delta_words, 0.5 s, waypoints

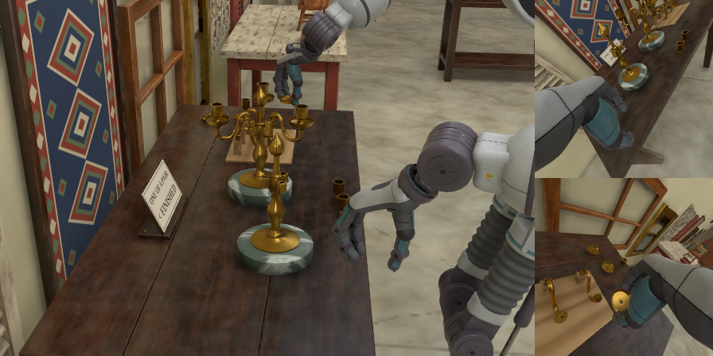R 70 617 1891, -3 100 3, -48 -4 87, 51, tips 22 19 153, 30 91 155, 6 90 155. L 194 604 975, 1 100 0, 81 -1 -59, 50, tips 21 -23 153, 30 -93 154, 6 -93 154. Camera 741, 0 43 90, 100 -1 0

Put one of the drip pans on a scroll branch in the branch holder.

R left 43 down 14 near 24 tipaway 1 tipright 1 close 14t501513499i500492499m500495499 L left 1 away 1 open 1t500500500i500501500m500500501
